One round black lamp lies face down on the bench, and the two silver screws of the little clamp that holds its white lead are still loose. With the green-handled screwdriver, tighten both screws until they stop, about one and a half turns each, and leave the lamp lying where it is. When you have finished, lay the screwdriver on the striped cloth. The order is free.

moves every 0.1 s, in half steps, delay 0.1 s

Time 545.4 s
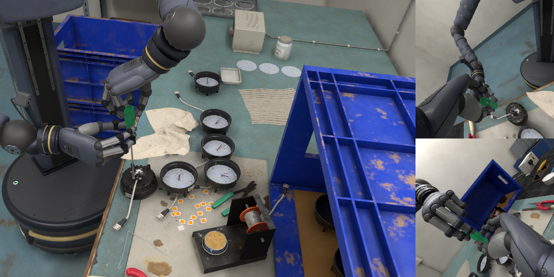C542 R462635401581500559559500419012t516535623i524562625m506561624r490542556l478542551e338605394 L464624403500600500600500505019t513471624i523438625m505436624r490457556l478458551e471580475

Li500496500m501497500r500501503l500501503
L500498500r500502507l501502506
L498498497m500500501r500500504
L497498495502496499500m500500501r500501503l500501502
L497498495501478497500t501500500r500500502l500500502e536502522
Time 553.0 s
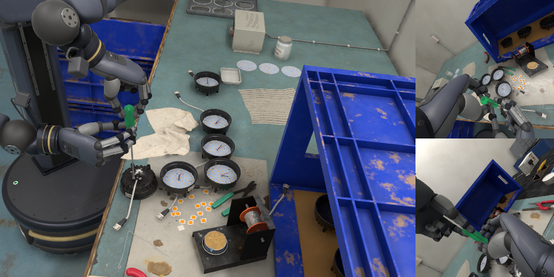C542 R462635401581500559559500419013t516535623i523563626m506562624r490543556l478542551e338605394 L463623401500600501407501464011t515465624i523440625m505438625r490459557l478459552e460573469

Rt500497500i500503500m500503500
Rt500497500i500504500m500504500
Rt500497500i500502500m500502500 Lt502478491m500512494r500499499
Rt499496500i500502500m500502500r500500503l500500502 Lm500512495
Rt499496501m500501501r500500504l500499503 Lt501479492
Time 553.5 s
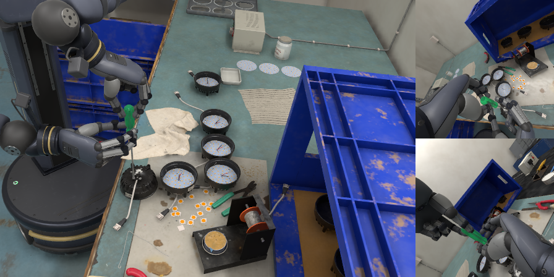C542 R462636401581500559559500419021t516530624i524567625m506566624r490543556l478542551e338605394 L463623401500600501407500464011t515465624i523440625m505438625r490457556l478458551e460573469

R501498502m500502501r500499503 L502502503
R501496504r500498506l501498505 L502502506
R501496504t500499500l500499503 Lt501478491
Rr500500503l500500503 Lt502475489i498512496m500514494
Rr500500502l500500502 Lt503472487i498514495m500515493
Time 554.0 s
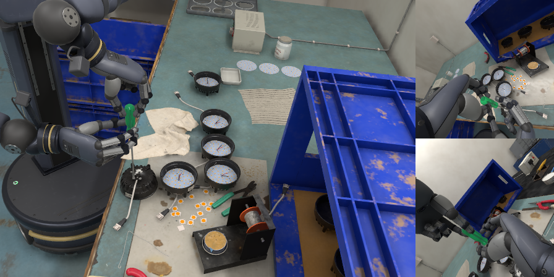C542 R462635402581500559559500419026t515526624i524568625m506568625r490541564l478540557e338605394 L463623402500600501407500464011t515465624i523440625m506438625r490457556l478458551e461573470

Lt503470486m500516492
hold
Rr500499501l501500501 L501504502
L501504504500504500500
Rl501499501 L502506503500536500500t503472487m498516493
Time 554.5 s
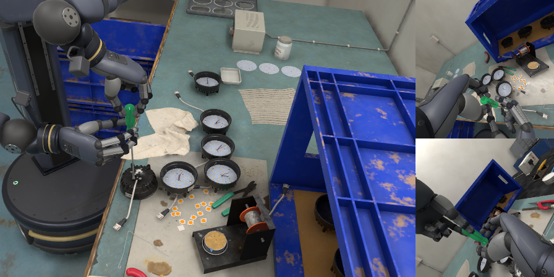C542 R462635402581500559559500419027t515526624i524568625m506568625r490541565l478540559e338605394 L463623402500600501407500464011t515465624i524441625m507438625r490457556l478458551e461573470

L503506501501572502500
L503504501501590502500
L501506502501596502500
L498506501501596502500
L498504501501596502500
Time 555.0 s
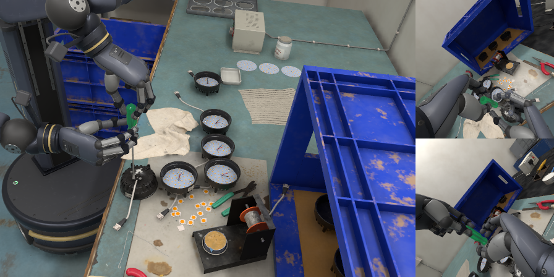C542 R462635402581500559559500419027t515526624i524568625m506568625r490540566l479539560e338605394 L464624402500600501403500523010t515464623i524441625m505438625r490457556l478458551e477571479

L500506500501598502500
L500506500501598502500
L499506503501596502500t501474488
L499506503499596503500
L501506502499596503500
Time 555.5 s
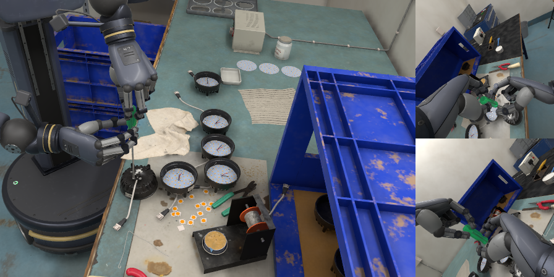C542 R462635402581500559559500419027t515526624i524568625m506568625r490540566l479539560e338605394 L463623402501600501463499593009t516464623i524441625m505438625r490457556l478458551e495575497

L502506499501596502500
L502506499501596502500
L502508499501596502500
L503508501501596502500
L500506500501598502500
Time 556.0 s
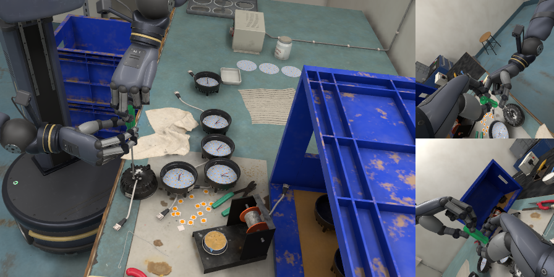C542 R462635402581500559559500419027t515526624i524568625m506568625r490540566l479539560e338605394 L464623402501600501547498588009t516464623i524441625m505438625r490457556l478458551e495583497

L500506500501598502500
L500508500501598502500t500474488
L500508500501596502500
L499506498501588502500
L498506501503556501500
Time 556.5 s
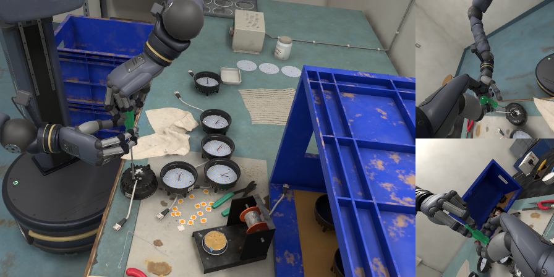C542 R462635402581500559559500419027t515526624i524568625m506568625r490540566l479539560e338605394 L464624402500600500598500521009t516464623i524441625m505438625r490457556l478458551e475581478

hold
hold
hold
R504498499t500501500 L507506503t499474488m501516492
R503498498497500499500t500505499i500497499m500497499r500500499l500500499 L505506504
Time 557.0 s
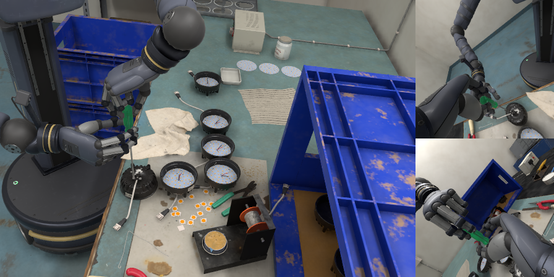C542 R462635402581500559559500419027t515526624i524568625m506568625r490540566l479539560e338605394 L464624403500600501600500505009t516464623i524441625m505438625r490457556l478458551e470580475

Rt500503500i500496500m500497500r500500501l500501500 L504506502
Rt500504500i500495500m500495500r500500501
Rt500503500m500496500r500500501
Rt500503500i500495500m500495500
Rt500503500i500499500m500495500l500499500
